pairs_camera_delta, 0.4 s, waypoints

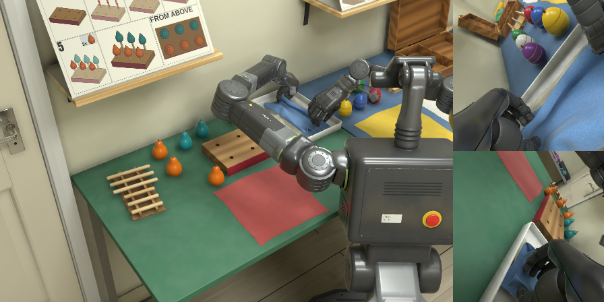R 335 -106 1814, -17 60 78, -82 35 -45, 24, tips 15 27 124, 21 66 125, 4 67 125, -13 67 122, -28 69 109. L 214 -198 1930, -19 57 80, -82 36 -45, 24, tips 15 -27 125, 21 -66 125, 4 -66 126, -13 -67 122, -28 -69 109. Base. Camera 1083, 0 -78 -62

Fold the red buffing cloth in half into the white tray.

R: position x=+12 y=-16 z=+0 grip=+1 thumb thumb_x=+0 thumb_y=+0 thumb_z=+0 index index_x=+0 index_y=+0 index_z=+0 middle middle_x=+0 middle_y=+1 middle_z=+0 ring ring_x=+0 ring_y=+0 ring_z=+0 little little_x=+0 little_y=+0 little_z=+0 | L: position x=+14 y=-14 z=-1 grip=+1 thumb thumb_x=+0 thumb_y=+1 thumb_z=+0 index index_x=+0 index_y=+0 index_z=+0 middle middle_x=+0 middle_y=+0 middle_z=+0 ring ring_x=+0 ring_y=+0 ring_z=+0 little little_x=+0 little_y=+1 little_z=+0 | base forward=+0 left=+0 turn_left=+0.0
